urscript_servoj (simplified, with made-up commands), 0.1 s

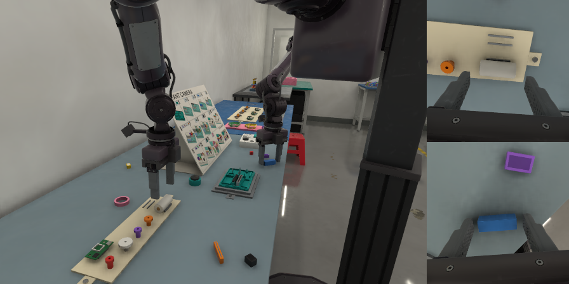R joints 71 40 -121 117 -56 -32 10, 269 -149 20, 0 0 -100, -48 -88 0, 66. L joints 85 71 -122 113 -56 -15 -32, 346 324 68, 0 0 -100, 35 -94 0, 73. Torso joints 779. Base. Camera -124 741 391, 57 -76 -31, -80 -61 3
right: servoj([1.2353, 0.7039, -2.1152, 2.0474, -0.9699, -0.5635, 0.1736])
right: rq_move(103)
left: servoj([1.4867, 1.2377, -2.1325, 1.9770, -0.9761, -0.2656, -0.5509])
left: rq_move(86)
set_torso([0.779])
set_base([0.000, 0.000, 0.0000])

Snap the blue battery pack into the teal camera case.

right: servoj([1.2370, 0.7046, -2.1135, 2.0474, -0.9734, -0.5605, 0.1744])
right: rq_move(196)
set_base([0.000, 0.000, -0.0001])
